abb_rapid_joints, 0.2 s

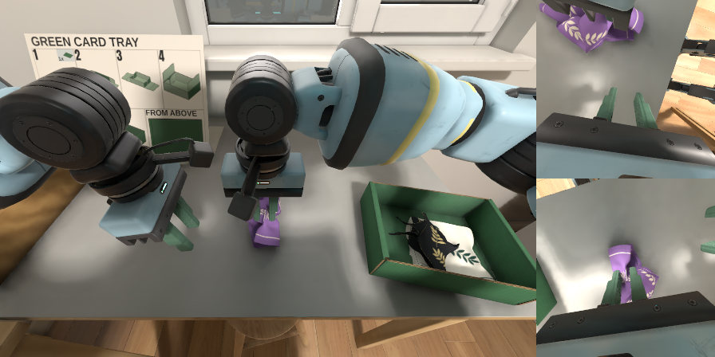R joints 133 13 -85 103 97 -95 -90, 452 6 845, 1 0 -100, 0 100 0, 16. L joints 130 46 -80 128 102 -86 -7, 409 130 851, 0 -21 -98, -100 -1 1, 31. Torso joints 247. Base. Head 0 46. Camera 242 0 1148, 70 0 -72, 0 -100 0
T_ROB_R: MoveAbsJ [133.0,13.3,-85.1,102.6,96.9,-94.9,-90.3], vmax, fine, tool0;
T_ROB_R: g_MoveTo 15.7;
T_ROB_L: MoveAbsJ [130.3,46.1,-80.1,127.9,101.5,-86.3,-6.6], vmax, fine, tool0;
T_ROB_L: g_MoveTo 31.0;
Set_torso [247.4];
Set_base [0.0,0.0,0.0];
Set_head [-0.1,45.8];

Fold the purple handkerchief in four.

T_ROB_R: MoveAbsJ [133.4,13.2,-84.7,102.5,97.4,-95.3,-90.3], vmax, fine, tool0;
Set_base [0.0,-0.1,0.0];
